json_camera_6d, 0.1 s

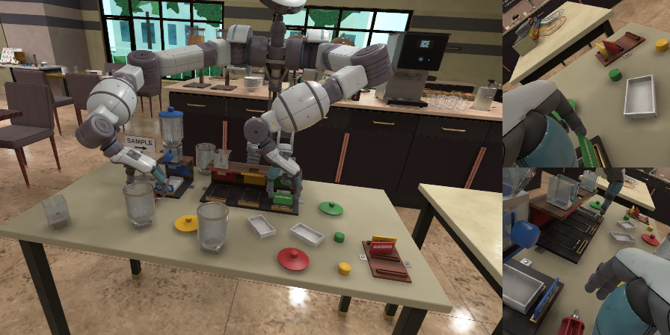R -369 70 977, -3 81 59, 99 10 -9, 102, tips 21 -3 153, 30 119 155, 5 119 154. L 117 96 983, -4 91 40, -99 -10 13, 42, tips 22 -15 153, 22 -99 155, 8 -56 78. Base. Camera 1316, 6 -91 -41
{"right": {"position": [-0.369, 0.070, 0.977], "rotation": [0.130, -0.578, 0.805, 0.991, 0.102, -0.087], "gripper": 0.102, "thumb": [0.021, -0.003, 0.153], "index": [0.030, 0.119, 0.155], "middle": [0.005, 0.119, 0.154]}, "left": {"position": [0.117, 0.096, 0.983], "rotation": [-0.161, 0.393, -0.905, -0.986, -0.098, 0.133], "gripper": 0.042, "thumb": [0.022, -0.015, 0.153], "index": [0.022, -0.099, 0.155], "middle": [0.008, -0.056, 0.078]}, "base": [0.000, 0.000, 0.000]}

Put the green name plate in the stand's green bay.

{"right": {"position": [-0.370, 0.079, 0.984], "rotation": [0.130, -0.576, 0.807, 0.991, 0.106, -0.084], "gripper": 0.102, "thumb": [0.021, -0.003, 0.153], "index": [0.030, 0.119, 0.155], "middle": [0.006, 0.119, 0.154]}, "left": {"position": [0.115, 0.098, 0.984], "rotation": [-0.161, 0.392, -0.906, -0.987, -0.052, 0.153], "gripper": 0.027, "thumb": [0.023, -0.033, 0.151], "index": [0.024, -0.082, 0.153], "middle": [0.008, -0.056, 0.078]}, "base": [0.000, 0.000, 0.000]}
